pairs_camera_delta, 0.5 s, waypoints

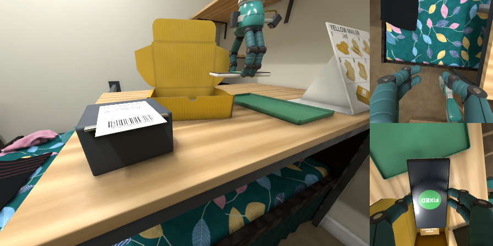R 162 -154 374, 1 91 41, 13 40 -91, 68, tips 0 -46 145, 12 40 146, -12 39 146. L -436 -33 62, -8 83 55, 90 -18 41, 39, tips 0 29 145, 12 -28 146, -12 -28 146. Base. Head -26 24. Camera 979, 0 -91 -41

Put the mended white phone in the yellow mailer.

R: position x=-138 y=+9 z=-7 rotation rx=-0.2 ry=+0.1 rz=+0.1 grip=-15 thumb thumb_x=+0 thumb_y=+19 thumb_z=-2 index index_x=+0 index_y=-15 index_z=-2 middle middle_x=+0 middle_y=-16 middle_z=-2 | L: position x=+0 y=+0 z=+0 grip=+1 thumb thumb_x=+0 thumb_y=+0 thumb_z=+0 index index_x=+0 index_y=-1 index_z=+0 middle middle_x=+0 middle_y=-1 middle_z=+0 | base forward=+0 left=+0 turn_left=+0.0 | head pan=+0.0 tilt=+0.1
